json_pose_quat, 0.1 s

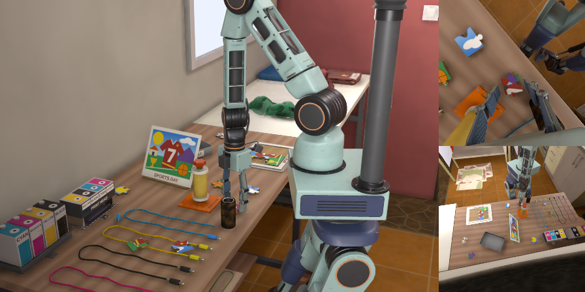R 256 -163 35, 0 0 -100, -67 75 0, 65. Base. Camera 219 1253 795, 5 -93 -37, -100 -5 -1
{"arm": {"position": [0.256, -0.163, 0.035], "rotation": [0.000, 0.357, -0.934, -0.002], "gripper": 0.065}, "base": [0.000, 0.000, 0.000]}

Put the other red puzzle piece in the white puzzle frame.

{"arm": {"position": [0.256, -0.163, 0.027], "rotation": [-0.001, 0.357, -0.934, -0.001]}}
